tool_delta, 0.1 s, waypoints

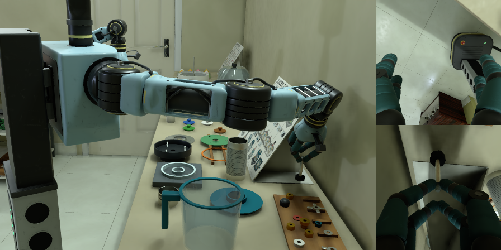R 346 409 1017, -4 90 44, -100 0 -9, 2, tips 19 -10 131, 19 9 131, -19 4 130, -19 -7 130. L -264 303 1441, 0 100 0, 50 0 -87, 112, tips 19 66 131, 19 -66 131, -19 -66 131, -19 66 131. Base. Camera 521, 1 31 95, 100 -2 0

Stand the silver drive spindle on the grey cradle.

R497507455500500501498t500513494i500479489m500482489r500517490 L500500500500500500500 B501500500
